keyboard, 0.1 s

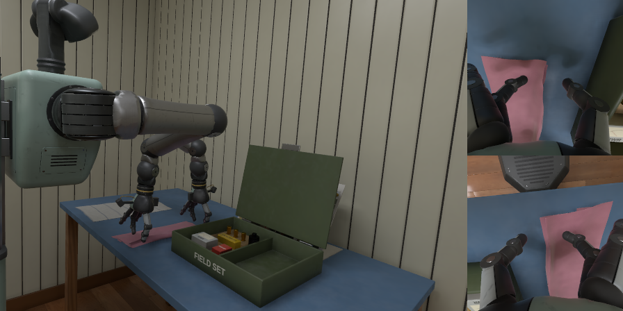R -313 419 1044, -9 99 -5, -68 -3 73, 59, tips 0 -40 145, 23 103 129, 0 37 146, -23 100 131. L -114 418 1231, 6 99 9, 70 2 -71, 58, tips 0 39 145, 23 -103 129, 0 -37 147, -23 -100 132. Base. Camera 1266, 1 11 99, 100 -7 0

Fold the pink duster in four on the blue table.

R> d5 r5 q3 l1 x1 L> a10 r5 w5 k1 q3
